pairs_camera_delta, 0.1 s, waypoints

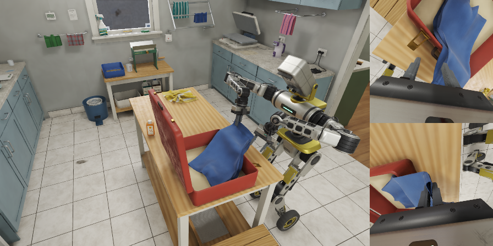R 343 6 1459, -12 94 32, 92 -2 39, 7. L 395 128 1234, -31 72 62, -77 -57 28, 54. Base. Camera 1818, -1 -83 -56

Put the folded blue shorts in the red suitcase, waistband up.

R: position x=+0 y=+0 z=+0 rotation rx=-0.3 ry=-0.2 rz=+0.3 grip=+1 | L: position x=+15 y=-6 z=+9 rotation rx=+4.9 ry=-13.5 rz=-2.4 grip=+10 | base forward=+0 left=+0 turn_left=+0.0
